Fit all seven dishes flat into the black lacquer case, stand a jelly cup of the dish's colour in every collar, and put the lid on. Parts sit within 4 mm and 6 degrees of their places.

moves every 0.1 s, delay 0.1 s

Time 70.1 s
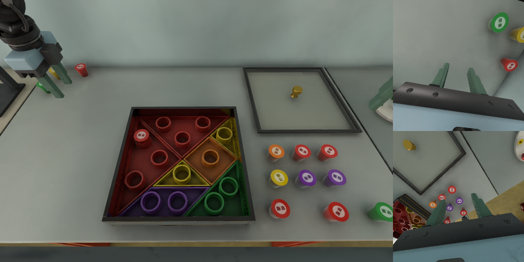C555 R588562307500600500590500456060e639528252 L405589354500600500502500600045e382524283 E500555

L457505526
L460505524
L468506520
L478506514
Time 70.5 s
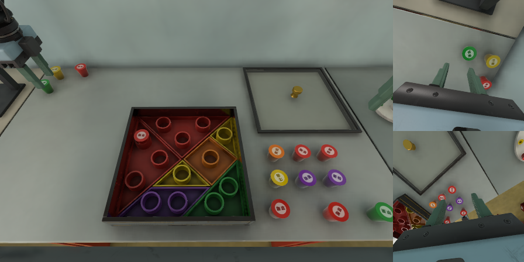C555 R588562307500600500590500456060e639528252 L387591365500600500502500600045e389530289 E500555

L488506509
L495506504
L499505501
L500503500
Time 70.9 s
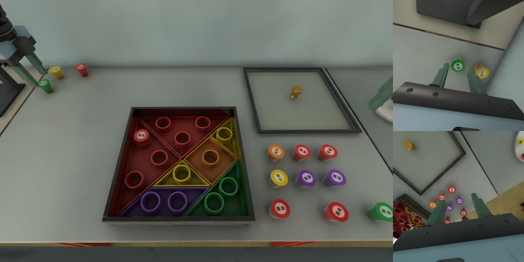C555 R588562307500600500590500456060e639528252 L383593368500600500502500600045e392532292 E500555

L500502500
hold
hold
hold
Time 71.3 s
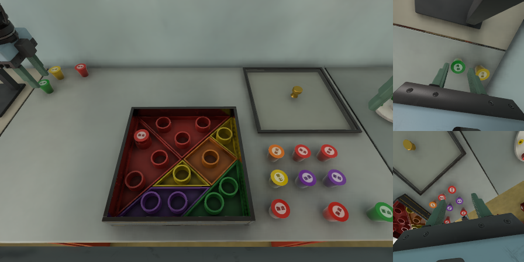C555 R588562307500600500590500456060e639528252 L383594368499600500502500600045e392533292 E500555

L500507500500500500497
L500514500
L500511500500500500497
hold
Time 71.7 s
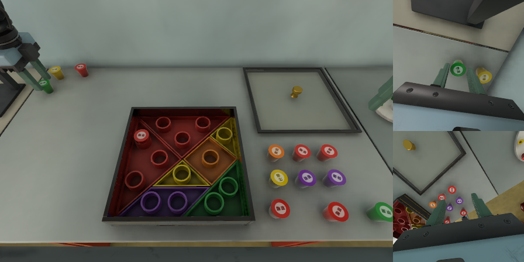C555 R588562307500600500590500456060e639528252 L383598368500600500502500600039e392535292 E500555

L500500500500500500497
hold
L500500500500500500497
hold
hold
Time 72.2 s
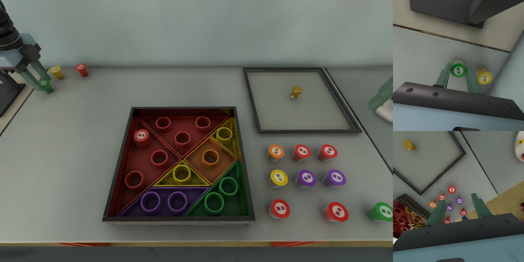C555 R588562307500600500590500456060e639528252 L383598368499600500502500600035e392535292 E500555

L501499499
L505495497
L512489493
L524485486
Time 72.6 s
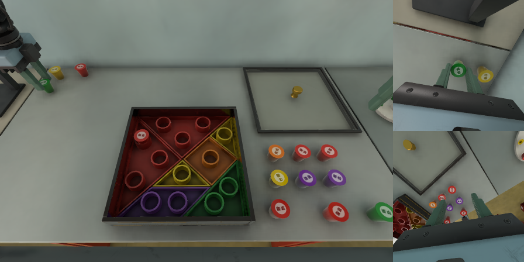C555 R588562306500600500590500456060e639528252 L385595367499600500502500600035e389532290 E500555

L535484479
L542485475e483481483
L545487473e488481486
L547489472
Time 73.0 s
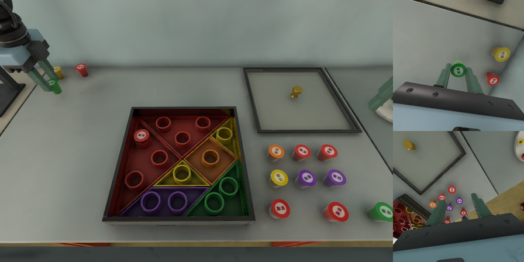C555 R588562307500600500590500456060e639528252 L402589357499600501502499600035e382524283 E500555

L547490472
L547492472
L547492472
L547492473
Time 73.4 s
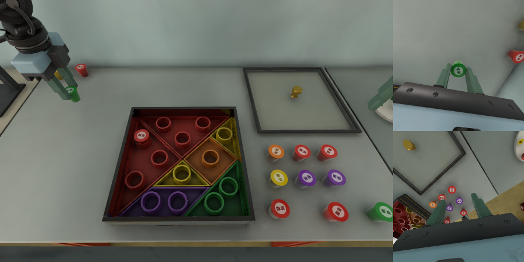C555 R588562307500600500590500456060e639528252 L422586344499600501502499600035e380520280 E500555

L547493473e508489504
L547494472e511488506
L547494472e513490508
L547495472e515492510
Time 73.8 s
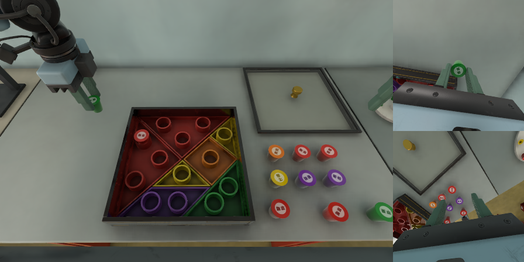C555 R588562307500600500590500456060e639528252 L442583332499600501502499600035e384516283 E500555

L547495473e520489512
L547496473
L548496472
L547497472
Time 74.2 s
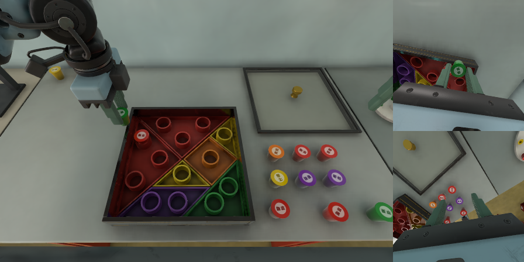C555 R588562307500600500590500456060e639528252 L463581320500600501502499600035e394512288 E500555

L547497473e532489514
L547498472e536487513
L547498472
L547499472
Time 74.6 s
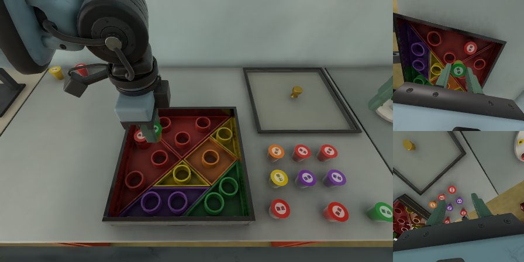C555 R588562307500600500590500456060e639528252 L483580308500600502502498600035e409507294 E500555

L547500472
L547502473
L547503473e548495506
L545506474e548496503
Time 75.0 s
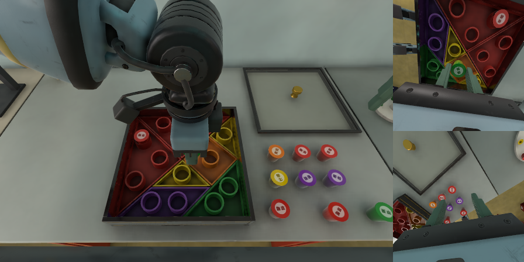C555 R588562307500600500590500456060e639528252 L503581296500600501502499600035e429505297 E500555

L541508476
L530511482
L518513489
L508511495
